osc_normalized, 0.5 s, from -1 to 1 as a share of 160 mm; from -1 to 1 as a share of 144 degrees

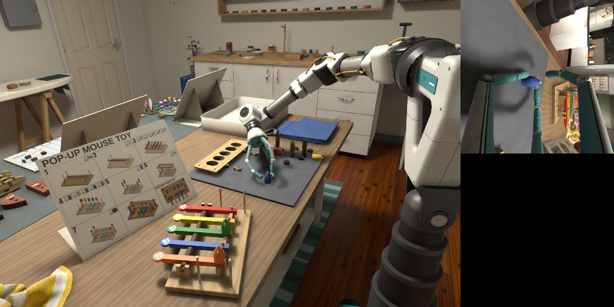R 425 -293 46, -38 77 -52, 43 64 63, 43, tips 0 -28 199, 24 14 199, -24 14 199. Base. Camera 313 690 612, 23 -87 -44, -97 -23 -4

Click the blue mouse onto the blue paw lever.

[0.011, -0.005, 0.090, -0.228, -0.108, 0.000, 0.55, 0.000, 0.009, 0.003, 0.000, 0.000, 0.000, 0.006, -0.004, 0.001, 0.000, 0.000, 0.000]
